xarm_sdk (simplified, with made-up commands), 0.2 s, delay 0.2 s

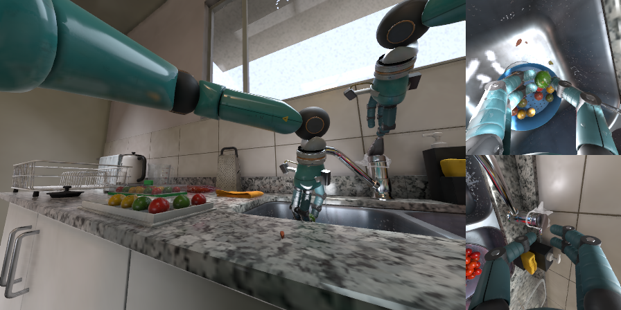R 717 -111 373, 82 0 -57, 57 -1 82, 21, tips 0 -20 145, 12 19 147, -12 19 147. L 626 71 137, 41 9 -91, 81 -50 31, 20, tips 0 19 145, 12 -19 146, -12 -17 146. Base. Head 29 -9. Camera 165 41 230, 86 48 15, 49 -87 0
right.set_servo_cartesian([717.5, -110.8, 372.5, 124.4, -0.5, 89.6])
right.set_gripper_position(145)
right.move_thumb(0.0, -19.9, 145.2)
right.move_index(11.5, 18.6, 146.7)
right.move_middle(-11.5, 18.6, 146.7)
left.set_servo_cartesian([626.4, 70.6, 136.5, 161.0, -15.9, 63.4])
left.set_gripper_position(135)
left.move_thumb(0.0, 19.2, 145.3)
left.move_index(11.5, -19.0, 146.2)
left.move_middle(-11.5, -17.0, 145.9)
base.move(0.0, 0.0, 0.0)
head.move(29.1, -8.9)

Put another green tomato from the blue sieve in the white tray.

right.set_servo_cartesian([717.6, -110.8, 372.4, 124.5, -0.5, 89.6])
right.set_gripper_position(147)
right.move_thumb(0.0, -19.6, 145.2)
right.move_index(11.5, 18.3, 146.3)
right.move_middle(-11.5, 18.3, 146.3)
left.set_servo_cartesian([574.5, 130.4, 200.6, 165.3, -12.4, 61.9])
left.set_gripper_position(35)
left.move_thumb(0.0, 13.2, 143.3)
left.move_index(11.5, -13.3, 144.5)
left.move_middle(-11.5, -14.1, 145.1)
base.move(0.0, -0.1, 0.0)
